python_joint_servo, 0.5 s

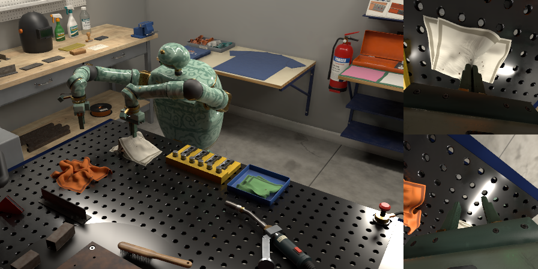R joints 126 42 -96 86 -118 122 -132, 587 -255 114, -1 -1 -100, -72 -70 1, 44. L joints 138 9 -108 93 147 -91 103, 495 -8 92, 2 -1 -100, -1 -100 1, 2. Torso joints 172. Base. Camera 1786 1235 1026, -74 -49 -47, -56 83 1
right.servo_j([2.197, 0.735, -1.676, 1.494, -2.066, 2.122, -2.311])
right.gripper.move(0.044)
left.servo_j([2.404, 0.155, -1.890, 1.628, 2.558, -1.593, 1.793])
left.gripper.move(0.002)
torso.move(0.172)
base.move(0.000, 0.000, 0.000)

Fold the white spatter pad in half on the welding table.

left.servo_j([2.514, 0.193, -1.857, 1.619, 2.662, -1.686, 1.799])
left.gripper.move(0.000)
